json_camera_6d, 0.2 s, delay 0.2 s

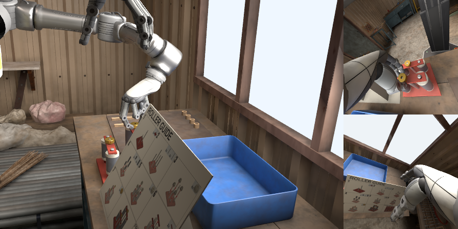R -114 -150 708, -4 94 34, 100 6 -6, 104, tips 9 -10 133, 25 112 135, 7 113 135, -11 113 131. L -116 27 1115, -4 94 33, 77 -18 61, 25, tips 15 -30 134, 26 -71 135, 7 -71 135, -11 -47 60. Base. Camera 569, 4 -94 -33
{"right": {"position": [-0.114, -0.150, 0.708], "rotation": [0.077, -0.333, 0.940, 0.996, 0.063, -0.059], "gripper": 0.104, "thumb": [0.009, -0.010, 0.133], "index": [0.025, 0.112, 0.135], "middle": [0.007, 0.113, 0.135], "ring": [-0.011, 0.113, 0.131]}, "left": {"position": [-0.116, 0.027, 1.115], "rotation": [-0.636, -0.278, 0.719, 0.770, -0.181, 0.612], "gripper": 0.025, "thumb": [0.015, -0.030, 0.134], "index": [0.026, -0.071, 0.135], "middle": [0.007, -0.071, 0.135], "ring": [-0.011, -0.047, 0.060]}, "base": [0.000, 0.000, 0.000]}

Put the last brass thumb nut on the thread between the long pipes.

{"right": {"position": [-0.114, -0.150, 0.708], "rotation": [0.077, -0.332, 0.940, 0.996, 0.064, -0.059], "gripper": 0.104, "thumb": [0.009, -0.010, 0.133], "index": [0.025, 0.112, 0.135], "middle": [0.007, 0.113, 0.135], "ring": [-0.011, 0.113, 0.131]}, "left": {"position": [-0.115, 0.026, 1.116], "rotation": [-0.995, -0.062, 0.078, 0.094, -0.330, 0.939], "gripper": 0.029, "thumb": [0.015, -0.029, 0.133], "index": [0.026, -0.074, 0.135], "middle": [0.007, -0.073, 0.135], "ring": [-0.011, -0.047, 0.060]}, "base": [0.000, 0.000, -0.001]}
